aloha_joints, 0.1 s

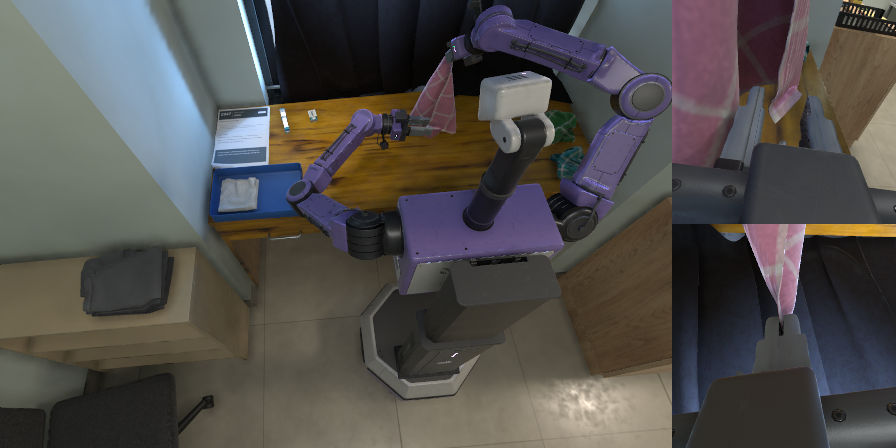R joints 148 26 64 93 -44 -76 -114, 550 -47 435, 59 17 -79, -28 96 0, 2. L joints 54 38 120 90 -22 -62 -63, 517 -14 192, -10 -99 -10, -100 10 0, 32. Torso joints 669. Base. Camera -342 318 1179, 47 0 -88, -8 -100 -4
[0.936, 0.656, 2.088, 1.565, -0.386, -1.087, -1.096, 0.34, 2.580, 0.451, 1.115, 1.622, -0.772, -1.333, -1.984, 0.02, 0.669, 0.000, 0.000, 0.000]

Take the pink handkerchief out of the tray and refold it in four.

[0.937, 0.656, 2.087, 1.565, -0.387, -1.086, -1.096, 0.34, 2.579, 0.453, 1.115, 1.622, -0.772, -1.333, -1.986, 0.00, 0.669, 0.000, 0.000, 0.000]
